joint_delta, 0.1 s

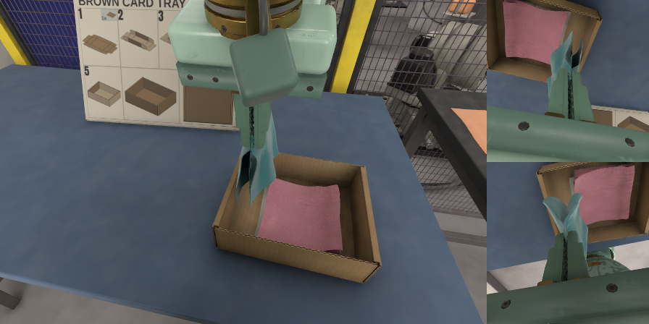R joints 145 -9 -111 48 -85 125 10, 559 52 219, -16 0 -99, 1 -100 0, 3. L joints 149 23 -93 110 -98 108 -128, 461 50 215, 18 0 -98, -1 100 0, 3. Torso joints 123. Base. Head 12 44. Camera 255 17 374, 70 15 -70, 21 -98 0

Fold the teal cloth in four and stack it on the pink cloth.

R485532526537512454543497 L506478481488495514483497 B500500500
